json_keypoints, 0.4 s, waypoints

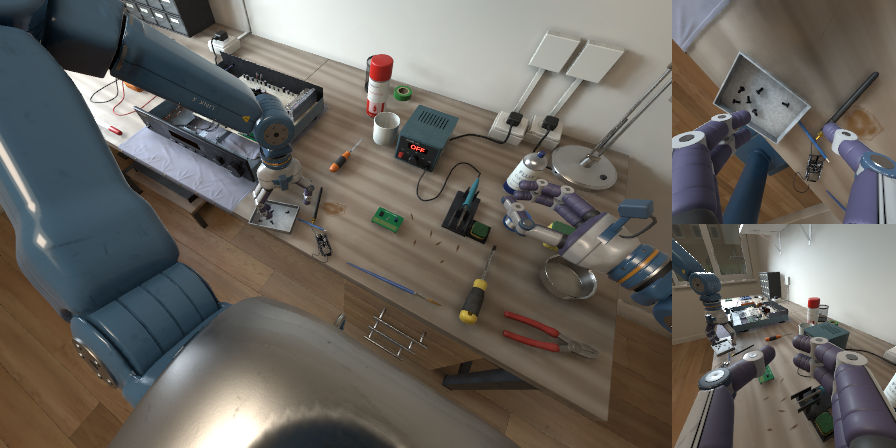R 517 -79 240, 41 90 -17, 91 -41 0, 19, tips 0 -18 145, 12 17 147, -12 18 147. L 400 343 55, -6 1 -100, 78 -63 -6, 79, tips 0 53 145, 12 -44 145, -12 -44 146. Camera 135 35 607, 44 27 -86, 51 -86 -1
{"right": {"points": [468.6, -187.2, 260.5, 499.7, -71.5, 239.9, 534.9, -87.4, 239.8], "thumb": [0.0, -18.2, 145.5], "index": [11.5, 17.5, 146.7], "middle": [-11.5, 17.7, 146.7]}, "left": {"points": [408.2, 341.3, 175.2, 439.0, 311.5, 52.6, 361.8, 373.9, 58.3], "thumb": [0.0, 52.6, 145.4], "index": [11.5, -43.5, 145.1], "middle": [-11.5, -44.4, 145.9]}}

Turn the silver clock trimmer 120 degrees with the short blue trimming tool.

{"right": {"points": [468.5, -186.9, 260.5, 499.4, -71.2, 240.0, 534.8, -87.2, 239.9], "thumb": [0.0, -18.9, 145.2], "index": [11.5, 18.2, 146.2], "middle": [-11.5, 18.4, 146.2]}, "left": {"points": [407.5, 325.0, 171.2, 433.1, 311.3, 49.8, 370.7, 339.1, 52.8], "thumb": [0.0, 38.6, 137.3], "index": [11.5, -24.5, 131.0], "middle": [-11.5, -25.2, 130.4]}}
